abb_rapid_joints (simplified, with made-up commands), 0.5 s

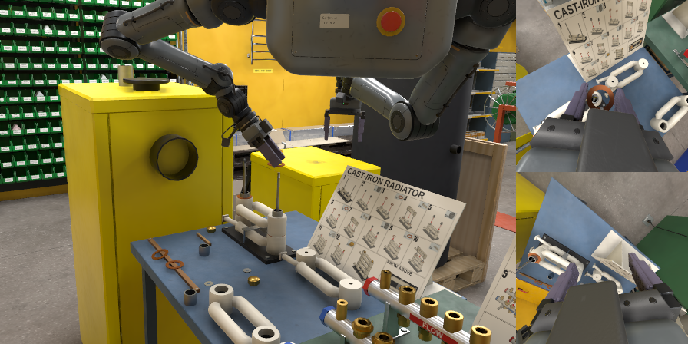R joints 30 -12 -28 79 11 -112 20, 535 6 347, 0 0 -100, 0 -100 0, 94. L joints 49 71 -82 119 -43 8 35, 334 188 306, -2 -66 -75, -100 4 -1, 50. Torso joints 680. Base. Camera -940 15 608, 95 17 -26, 18 -98 3
T_ROB_R: MoveAbsJ [30.5,-12.4,-27.7,78.8,11.1,-111.6,19.5], v10, fine, tool0;
T_ROB_R: g_MoveTo 94.0;
T_ROB_L: MoveAbsJ [49.3,71.2,-81.7,118.6,-42.6,8.2,35.3], v10, fine, tool0;
T_ROB_L: g_MoveTo 50.4;
Set_torso [679.9];
Set_base [0.0,0.0,0.0];

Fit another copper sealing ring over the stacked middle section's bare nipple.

T_ROB_R: MoveAbsJ [30.4,-12.4,-27.6,78.9,11.1,-111.6,19.5], v10, fine, tool0;
T_ROB_L: MoveAbsJ [48.5,67.9,-82.1,115.1,-42.4,8.5,33.5], v40, fine, tool0;
T_ROB_L: g_MoveTo 45.6;
